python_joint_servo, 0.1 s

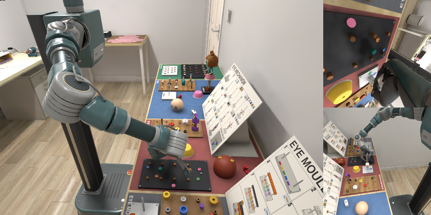R joints 67 64 -104 79 -45 74 -47, 419 -255 52, 18 88 -44, -84 -9 -53, 2, tips 18 33 107, 19 57 108, 6 44 67, -10 41 60, -21 40 54. Torso joints 754. Base. Camera 473 -872 615, -8 85 -52, 100 8 -4
arm.servo_j([1.162, 1.122, -1.813, 1.375, -0.793, 1.292, -0.825])
arm.gripper.move(0.002)
arm.move_thumb(0.018, 0.033, 0.107)
arm.move_index(0.019, 0.057, 0.108)
arm.move_middle(0.006, 0.044, 0.067)
arm.move_ring(-0.010, 0.041, 0.060)
arm.move_little(-0.021, 0.040, 0.054)
torso.move(0.754)
base.move(0.000, 0.000, 0.000)

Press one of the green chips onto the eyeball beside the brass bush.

arm.servo_j([1.102, 1.120, -1.770, 1.354, -0.728, 1.314, -1.022])
arm.gripper.move(0.000)
arm.move_thumb(0.018, 0.035, 0.105)
arm.move_index(0.019, 0.054, 0.107)
arm.move_middle(0.006, 0.044, 0.068)
